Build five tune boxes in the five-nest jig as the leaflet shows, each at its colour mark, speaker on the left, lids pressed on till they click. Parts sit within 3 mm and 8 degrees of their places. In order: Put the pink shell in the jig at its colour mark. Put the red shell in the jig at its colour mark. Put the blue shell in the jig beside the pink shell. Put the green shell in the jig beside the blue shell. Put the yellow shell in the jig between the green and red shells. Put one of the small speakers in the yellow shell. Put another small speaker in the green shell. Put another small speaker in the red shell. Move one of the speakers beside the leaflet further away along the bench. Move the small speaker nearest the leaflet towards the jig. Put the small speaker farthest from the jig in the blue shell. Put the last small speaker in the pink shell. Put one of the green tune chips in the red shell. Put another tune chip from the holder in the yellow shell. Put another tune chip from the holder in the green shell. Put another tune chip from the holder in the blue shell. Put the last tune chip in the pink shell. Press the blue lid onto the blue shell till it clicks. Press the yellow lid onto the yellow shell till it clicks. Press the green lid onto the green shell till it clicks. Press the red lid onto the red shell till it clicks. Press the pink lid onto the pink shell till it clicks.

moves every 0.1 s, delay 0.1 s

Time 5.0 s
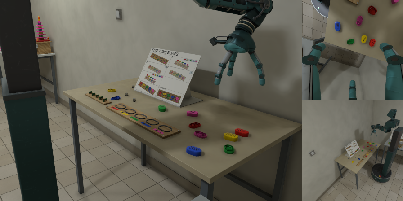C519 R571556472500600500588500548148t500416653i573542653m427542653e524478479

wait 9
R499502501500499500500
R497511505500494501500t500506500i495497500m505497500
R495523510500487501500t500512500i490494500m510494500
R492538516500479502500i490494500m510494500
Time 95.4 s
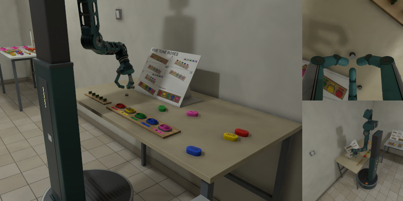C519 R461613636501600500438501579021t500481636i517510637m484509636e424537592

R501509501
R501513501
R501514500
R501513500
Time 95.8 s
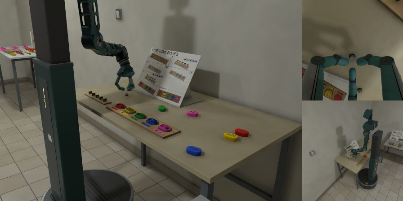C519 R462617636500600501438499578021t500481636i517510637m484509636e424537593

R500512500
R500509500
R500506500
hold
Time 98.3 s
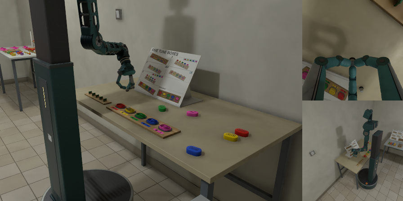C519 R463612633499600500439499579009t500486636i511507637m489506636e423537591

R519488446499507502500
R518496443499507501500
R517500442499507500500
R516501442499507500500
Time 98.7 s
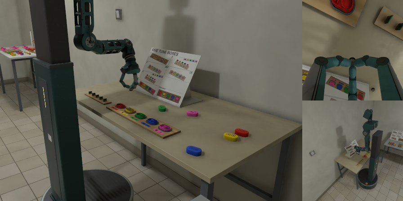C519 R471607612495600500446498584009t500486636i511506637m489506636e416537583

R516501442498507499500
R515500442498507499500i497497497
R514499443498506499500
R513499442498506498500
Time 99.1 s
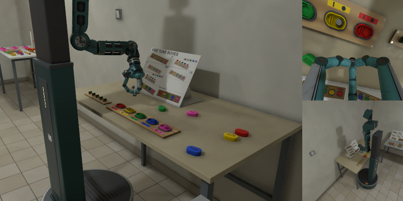C519 R477607587495600500456498590009t500486636i511506637m489506636e410536585

R512499441498506498500
R511500441499506498500
R510505446499505497500i497497497m502498499
R508511454499504497500i497497497m502498499
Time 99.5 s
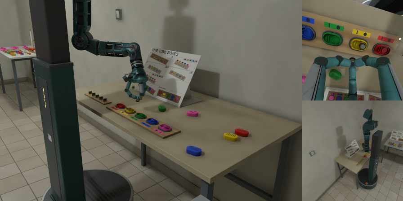C519 R482606562496600500464499593009t500486636i511507637m489506636e414537590

R505515468500503498500i497497497m502498499
R503515481i497497497m502498498
R501510492t500503498i497497497m502498498
R500504498499500499500i497497497m502498498
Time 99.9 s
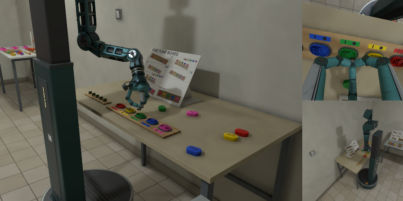C519 R484612548499600501468499595009t500486636i511506636m489506637e420537589

Ri497497498
Ri497497497m502498498
Ri497497497m502498498
Ri497497498m502498499
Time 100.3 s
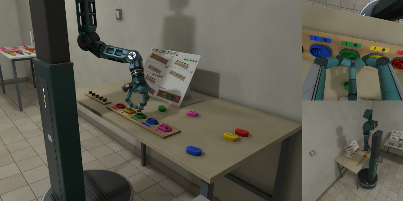C519 R484613547500600500468500595009t500486636i511507636m489506636e420537589

Ri497497498m502498499
Ri497497498m502498499
Ri497497498m502498498
R500502500499500500500i497497498m502498498
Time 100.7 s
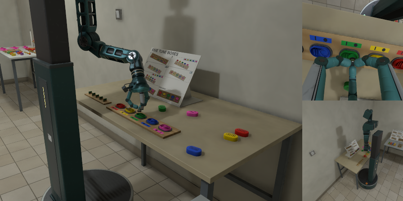C519 R484613547500600500468500595009t500487636i511506636m489506637e420537589

R501504501498500500500i498497498m502498498
R501506501i498497498m502498498
R500507501499500500500i498497498m502498498
R500507500i498497498m502498498
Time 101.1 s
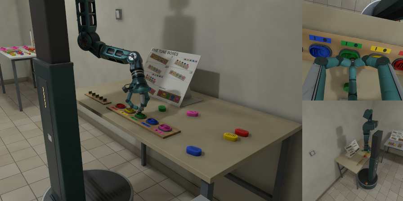C519 R484614547500600498468502595009t500487636i511506637m489506637e420537589

R501506500i498497498m502498498
R500505500i498497498m502498498
R500505500i498497498m502498498
R500504500i498497498m502498498
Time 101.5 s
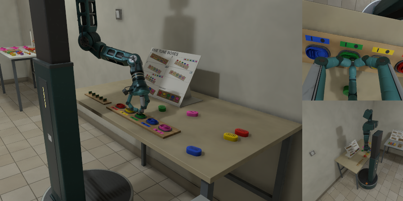C519 R484617547500600498468502595009t500487636i511506637m489506636e421537589

R500503500i498497498m502498498
R500502500i498497498m502498498
Ri498497498m502498498
Ri498497498m502497498
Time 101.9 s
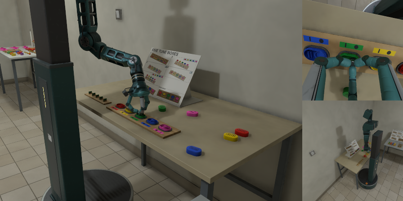C519 R484618547500600498468502595009t500487636i511507636m489506636e422537589

Ri498497498m502497498
Rt500502499i498498499m501498499
R500500500t500501500i499499500m500499500
Rt500499500i501500500m499500500
Rt500498500i501501500m499501500
Rt500497500i502501500m498501500
Rt500497500i503502500m497502500
R500499500t500496500i504503500m495503500
hold
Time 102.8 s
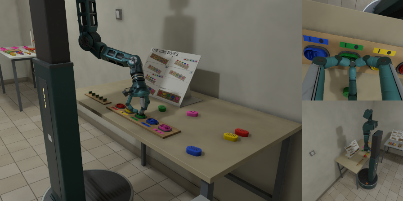C519 R484618547500600498468502595015t500483636i513508636m487508636e422537589

hold
R500497500
R500493500
R500488500
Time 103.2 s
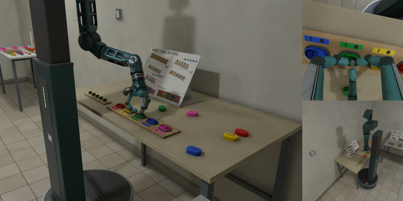C519 R484617547500600498468502595021t500481636i516509636m483510636e422537589

R499485502
R500482509499497502500
R500481519498493503500
R498484535498489504500
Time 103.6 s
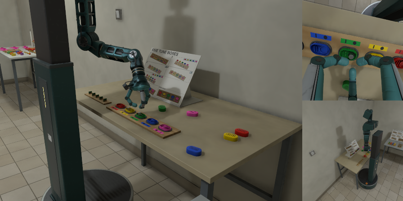C519 R484610550499600496465503594021t500481636i516509636m483510636e419537590

R496489551498485504500
R494495559499483504500
R493499560500483503500
R492501560501483503500
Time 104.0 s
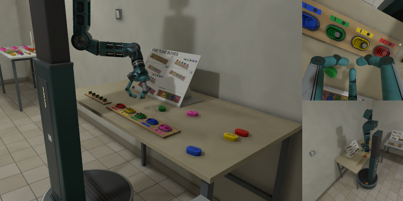C519 R482606571494600492446504584021t500481636i516509636m483510636e412537589

R491502560501483503500
R491502560501483502500
R491501560502483502500
R489501560502483502500
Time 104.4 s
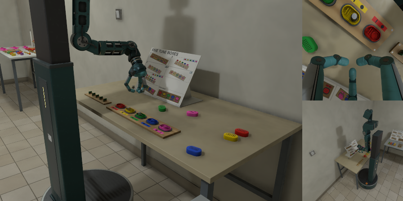C519 R479606596494599490426502567021t500481636i516509636m483510636e412536584

R487501560502483502500
R486500560502483501500
R485499560502483501500
R484499559502483501500
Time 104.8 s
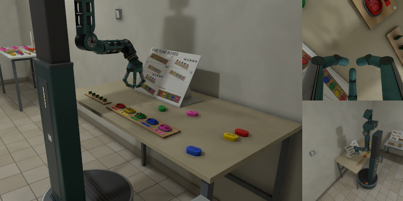C519 R473606621495599489411501547021t500481636i516509636m483510636e418537585

R484499559502483501500
R483499559502482501500
R482498559501482500500
R481497559502482499500
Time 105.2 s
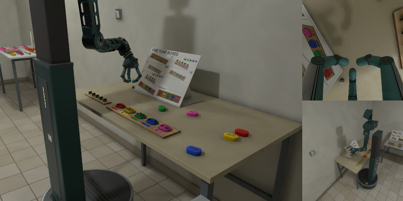C519 R466606646498599489402500522021t500481636i516509636m483510636e424537594

R483497558502483499500
R490500558503482499500
R501503555504482500500
R515511538505486502500
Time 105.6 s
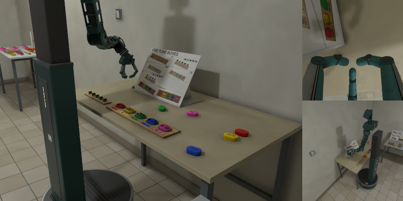C519 R461605671503600492400502496021t500481636i516509636m483510636e427534610

R525518519506492503500
R522518504506497502500
R512513497504499501500
R504507496
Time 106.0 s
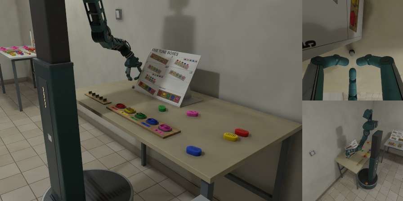C519 R468612679500600498401500485022t500481636i516509636m483510636e431531618

hold
hold
R501500500
hold
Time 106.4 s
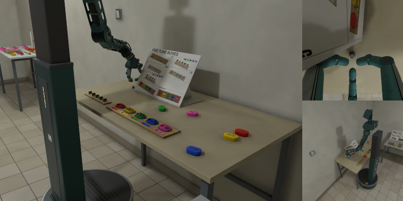C519 R469613678500600499401500485022t500481636i516509636m483510636e432532617

R501500499501500500500
hold
hold
R500504500
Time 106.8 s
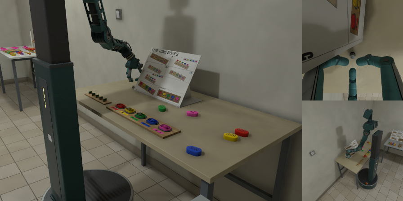C519 R469613678500600500401500485022t500481636i516509636m483510636e432532617

R500509500
R501512500
R501513500500501500500
R501513500
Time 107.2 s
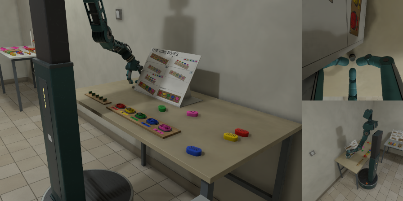C519 R469617678500600500401500485022t500481636i516509636m483510636e432531618

R500512499
R500509500
R500506500
hold
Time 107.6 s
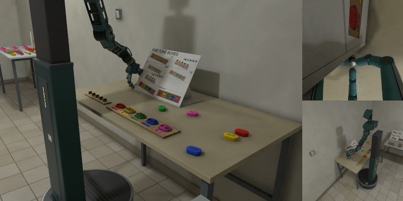C519 R469621678500600500401500486022t500481636i516509636m483510636e433530622

hold
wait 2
Rt500506500i496498500m504498500
hold
Ri496498500m504498500
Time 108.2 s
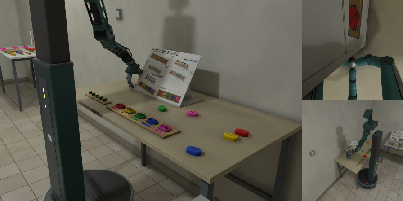C519 R469622678500600500401500486020t500482636i516509636m484510636e433530622

Rt500504500i496498500m504498500
Rt500504500i496498500m504498500
Rt500499500i499500500m501500500
Rt500501498i497498497m503499497
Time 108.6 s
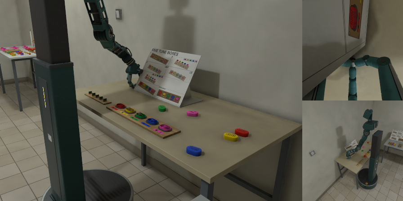C519 R469622678500600500401500486010t500488637i512507637m487507637e433530622

Rm503498497
hold
hold
R500497500
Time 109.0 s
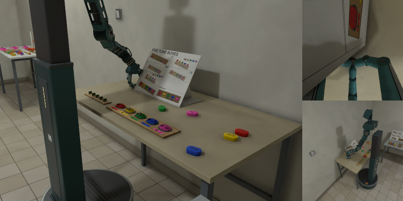C519 R469622678500600500401500486010t500487636i511507636m488507636e433530622

R500492500
R500488500
R499485500500499500500
R498484502499496500500
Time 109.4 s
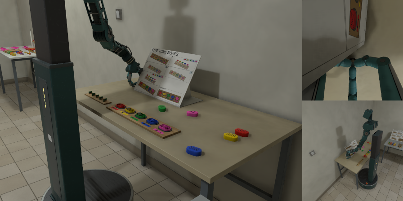C519 R469619678500600500401500486010t500487636i511507636m488507636e433531620

R494484503497493501500
R483480503495487502500
R472476500494482502500
R467476495492480503500
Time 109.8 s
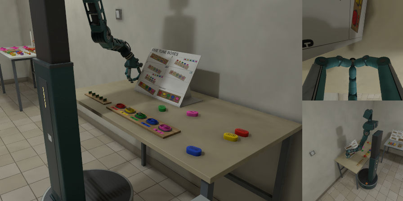C519 R466611679499600496403498475010t500487636i511507636m488507636e431532617

R469478493491481504500
R477483494493486504500
R486489495494491503500
R493495497496495502500
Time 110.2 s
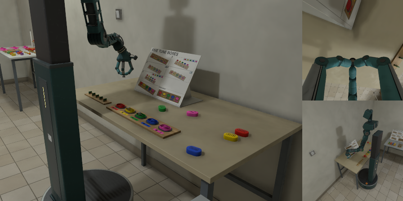C519 R453602676497599485413490451009t500487636i511507636m488507636e427534612

R498498500
hold
hold
Ri498498499 B499500500
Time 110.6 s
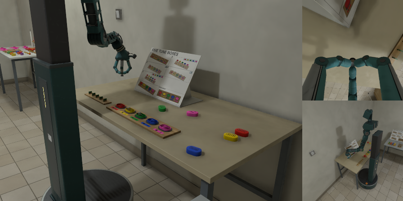C519 R451600675497598481416487448009t500487636i511507636m488507636e426534612

Ri498498499m502498499 B492500500
Ri498498499m502498499 B478500499
B463500499
B451500499
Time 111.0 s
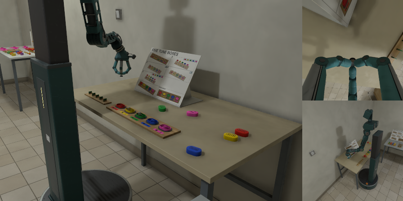C519 R449601673496598481416486448009t500487636i511507636m488507636e423534610

R496497496501500499500i498498498m502498498 B444500499
Ri498498498m502498498 B442500499
Ri498498498m502498498 B446500499
Ri498498498m501498498 B455500499
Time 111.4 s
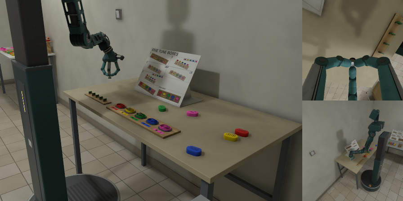C519 R431600658497598482415488448009t500487636i511506636m488507636e406534595

Ri498498498m501498498 B467500499
B482500499
hold
Ri498498498m502498499
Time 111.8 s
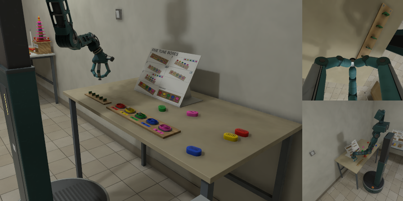C519 R419600648497598482415488448009t500487636i511506636m488507635e394534586

hold
hold
Ri498498499m502498499
hold
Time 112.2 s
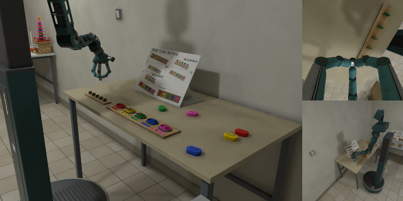C519 R421601649496598482415487448009t500487636i511507636m488507636e394534586

hold
Ri498498498m501498498
Ri498498498m501498498
Ri499498498m501498499
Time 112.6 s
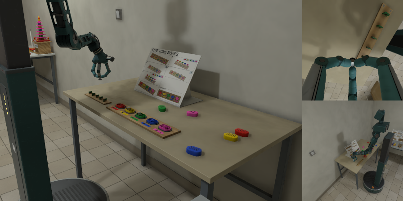C519 R420600649497598482415487448009t500487636i511506636m488507636e394534586

R504501493501502500500i499498498m501498499
R512503481502506500500t500502499i499498498m501498499
R522505466503510499500i499498499m501498499
R530507453504514499500i499498499m501498499
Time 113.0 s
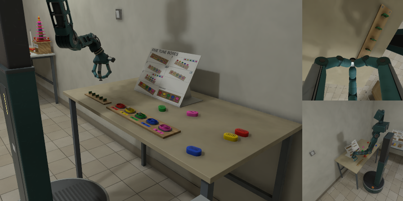C519 R423601646496598483413488452010t500487636i511507635m488507636e395535583

R534507446505517498500i499498499m501498499
R534507443504518498500i499498499m501498499
R532506442503518498500i499498499m501498499
R530505442503518497500i499498499m501498499
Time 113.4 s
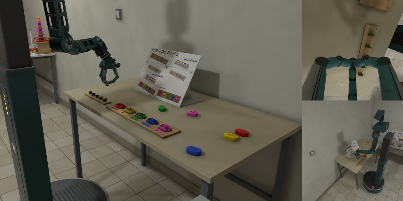C519 R436604624494599491404492473010t500487636i511507636m488507636e392537567

R529504442502518496500i499498499m501498499
R529504441502518496500i499498499m501498499
R527505444502517496500i499498499m501497499
R523508449501516496500i499498499m501497499
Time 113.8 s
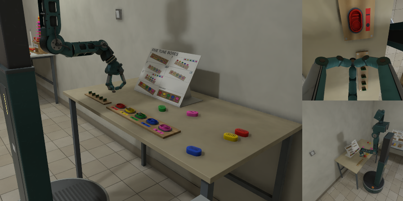C519 R449606599496600497400496499010t500488636i511507636m488507636e384537558

R517512461501512497500i499498499m501497499
R511516476501508498500i499498499m501497499
R505514488500504499500i499498499m501497498
Ri499498499m501497498
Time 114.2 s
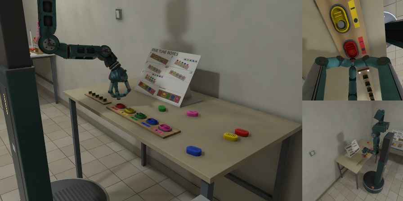C519 R456611583499600501401499517009t500488636i511507636m488507636e381537559

Ri499498499m501497498
Ri499498499m501497499
Ri499498499m501497499
Rt500502498i499498499m501497499
